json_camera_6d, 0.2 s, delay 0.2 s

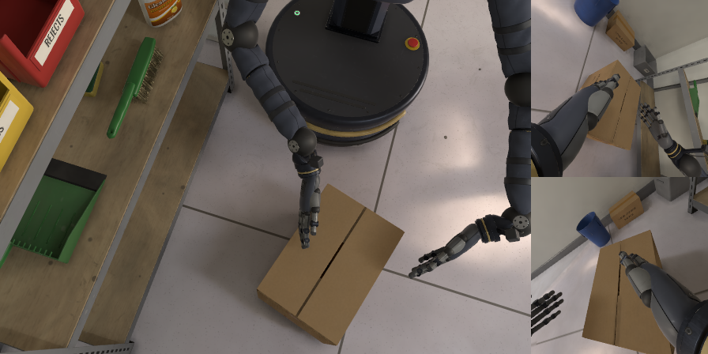R 181 110 1197, 77 57 27, -61 79 8, 29, tips 55 104 74, 27 144 97, 5 153 102, -18 144 98, -40 123 85. L 374 142 1126, -92 -32 24, 27 -94 -21, 28, tips 56 -104 74, 26 -140 101, 4 -153 102, -18 -145 97, -39 -120 88. Camera 1542, 0 -32 -95
{"right": {"position": [0.181, 0.110, 1.197], "rotation": [0.172, 0.225, -0.959, -0.609, 0.789, 0.076], "gripper": 0.029, "thumb": [0.055, 0.104, 0.074], "index": [0.027, 0.144, 0.097], "middle": [0.005, 0.153, 0.102], "ring": [-0.018, 0.144, 0.098], "little": [-0.040, 0.123, 0.085]}, "left": {"position": [0.374, 0.142, 1.126], "rotation": [-0.289, 0.126, -0.949, 0.270, -0.940, -0.207], "gripper": 0.028, "thumb": [0.056, -0.104, 0.074], "index": [0.026, -0.140, 0.101], "middle": [0.004, -0.153, 0.102], "ring": [-0.018, -0.145, 0.097], "little": [-0.039, -0.120, 0.088]}}

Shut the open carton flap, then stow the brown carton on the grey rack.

{"right": {"position": [0.155, 0.100, 1.200], "rotation": [-0.072, 0.174, -0.982, -0.718, 0.675, 0.172], "gripper": 0.029, "thumb": [0.055, 0.104, 0.074], "index": [0.027, 0.143, 0.097], "middle": [0.005, 0.153, 0.102], "ring": [-0.018, 0.144, 0.098], "little": [-0.040, 0.122, 0.085]}, "left": {"position": [0.371, 0.142, 1.118], "rotation": [-0.278, 0.114, -0.954, 0.277, -0.941, -0.193], "gripper": 0.028, "thumb": [0.056, -0.104, 0.074], "index": [0.027, -0.143, 0.097], "middle": [0.004, -0.153, 0.102], "ring": [-0.018, -0.145, 0.097], "little": [-0.040, -0.123, 0.085]}}
